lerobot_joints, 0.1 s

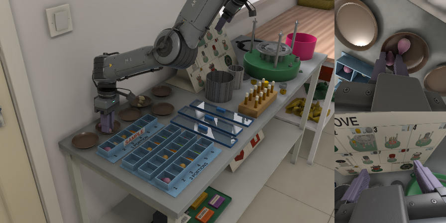R joints 5 64 -40 133 -53 -64 110, 349 -277 255, 48 -7 -87, 8 -99 12, 94. L joints 13 24 -12 59 -45 -65 64, 434 394 24, -5 16 -99, 26 -95 -17, 21. Torso joints 628. Base. Camera -356 1075 739, 51 -67 -53, -80 -60 0
{"right_j1.pos": 5.4, "right_j2.pos": 63.7, "right_j3.pos": -39.9, "right_j4.pos": 133.4, "right_j5.pos": -53.0, "right_j6.pos": -63.9, "right_j7.pos": 109.6, "right_grip.pos": 100, "left_j1.pos": 13.4, "left_j2.pos": 24.4, "left_j3.pos": -12.4, "left_j4.pos": 58.9, "left_j5.pos": -45.1, "left_j6.pos": -65.1, "left_j7.pos": 63.6, "left_grip.pos": 22, "t1.pos": 627.5, "forward.pos": 0.0, "left.pos": 0.0, "turn_left.pos": 0.0}

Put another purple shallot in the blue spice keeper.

{"right_j1.pos": 5.4, "right_j2.pos": 63.7, "right_j3.pos": -39.9, "right_j4.pos": 133.4, "right_j5.pos": -53.0, "right_j6.pos": -63.9, "right_j7.pos": 109.6, "right_grip.pos": 100, "left_j1.pos": 12.9, "left_j2.pos": 24.3, "left_j3.pos": -11.1, "left_j4.pos": 60.4, "left_j5.pos": -46.7, "left_j6.pos": -66.4, "left_j7.pos": 64.3, "left_grip.pos": 21, "t1.pos": 627.5, "forward.pos": -0.1, "left.pos": -0.1, "turn_left.pos": 0.0}
